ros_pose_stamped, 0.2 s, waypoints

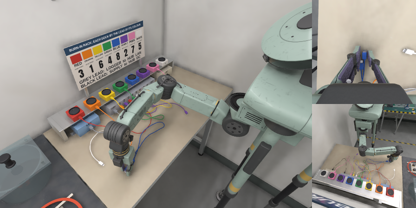R 496 444 868, 0 0 -100, 92 39 0, 19. Base. Camera 150 638 1582, 49 -56 -67, -76 -66 -1
pose: {position: {x: 0.4958, y: 0.4445, z: 0.8685}, orientation: {x: -0.554, y: -0.832, z: 0.000, w: 0.000}}
gripper: {position: 0.0189}
base: {forward: 0.0000, left: 0.0000, turn_left: 0.000}

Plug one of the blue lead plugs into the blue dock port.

pose: {position: {x: 0.4995, y: 0.4371, z: 0.8685}, orientation: {x: -0.555, y: -0.832, z: 0.000, w: 0.001}}
